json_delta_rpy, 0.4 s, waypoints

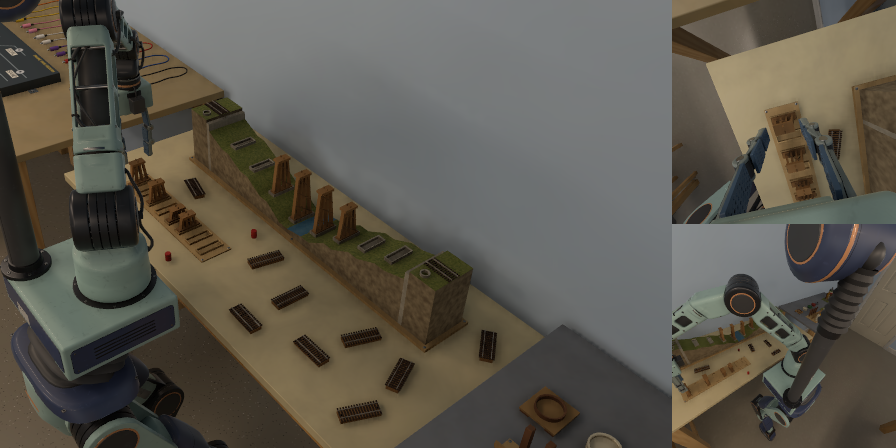R 319 471 102, 0 0 -100, 100 0 0, 54. Base. Camera -370 -1013 1112, 54 58 -61, 76 -65 6

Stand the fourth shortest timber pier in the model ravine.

{"arm": {"position": {"x": 1.5, "y": -1.3, "z": -24.0}, "rotation": {"roll": 0.1, "pitch": -0.2, "yaw": -0.6}}, "base": {"forward": 0.2, "left": -0.1, "turn_left": 0.0}}
